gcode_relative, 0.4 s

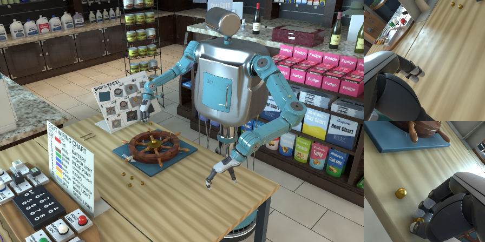R 262 -464 15, 0 0 -100, 95 33 0, 7, tips 15 34 124, 21 55 125, 4 57 125. L 539 381 120, 0 0 -100, -86 52 0, 96, tips 15 11 123, 21 -104 125, 4 -104 125. Base. Camera 1408 1042 991, -62 -63 -47, -71 71 -3

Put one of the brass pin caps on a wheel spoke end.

T1 G91 G1 X0.1 Y-0.2 Z11.6 A0.0 B0.0 C0.0 S0.0
T1 M100 (thumb) 0.0 -0.9 0.9
